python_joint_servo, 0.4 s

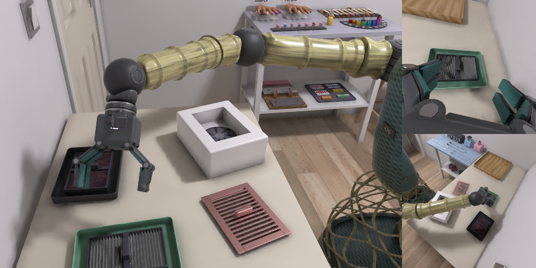R joints 97 5 93 54 117 58 -34, 958 268 911, 14 69 -71, 98 -20 0, 112. Torso joints 394. Camera 843 818 1392, -9 -83 -55, -99 11 0
arm.servo_j([1.699, 0.083, 1.628, 0.936, 2.049, 1.020, -0.600])
arm.gripper.move(0.112)
torso.move(0.394)

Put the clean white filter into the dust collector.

arm.servo_j([1.669, -0.038, 1.716, 0.735, 2.138, 1.214, -0.911])
